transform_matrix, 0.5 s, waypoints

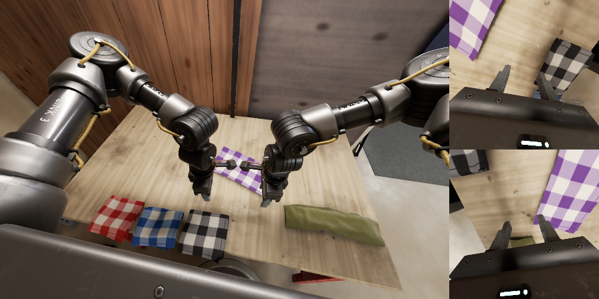R 394 -71 905, -3 4 -100, 99 11 -2, 55. L 380 119 905, 2 -5 -100, -99 -10 -2, 55. Base. Camera 126 14 1449, 63 12 -77, 18 -98 0
right matrix: -0.105 0.994 -0.026 0.394 0.993 0.106 0.044 -0.071 0.047 -0.021 -0.999 0.905; gripper: 0.055
left matrix: 0.103 -0.995 0.020 0.380 -0.994 -0.104 -0.047 0.119 0.049 -0.015 -0.999 0.905; gripper: 0.055
base: 0.000 0.000 0.000

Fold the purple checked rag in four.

right matrix: -0.420 0.907 -0.040 0.476 0.904 0.422 0.075 -0.068 0.084 -0.004 -0.996 0.906; gripper: 0.062
left matrix: 0.419 -0.907 0.045 0.402 -0.904 -0.422 -0.075 0.100 0.087 -0.010 -0.996 0.907; gripper: 0.062
